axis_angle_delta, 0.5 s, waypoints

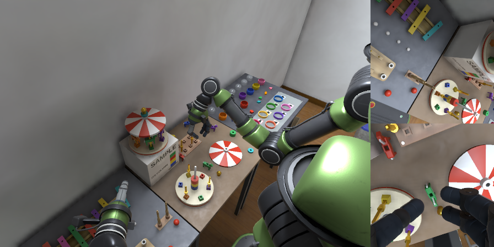R 549 -116 175, -9 -5 -99, -25 -97 7, 17, tips 0 -17 145, 12 17 146, -12 17 146. L 437 368 337, 52 -27 -81, 44 -73 52, 126, tips 0 75 145, 12 -74 147, -12 -74 147. Base. Camera 123 457 934, 48 -53 -70, -75 -67 0

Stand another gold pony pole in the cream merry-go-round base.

right position: 8.6 -4.5 -5.8; rotation: -0.24 -0.65 -0.72 6.3; gripper: 1.8; thumb: 0.0 -0.1 0.0; index: 0.0 0.0 0.1; middle: 0.0 0.0 0.1
left position: 0.0 0.0 0.0
base: 0.0 0.0 0.0
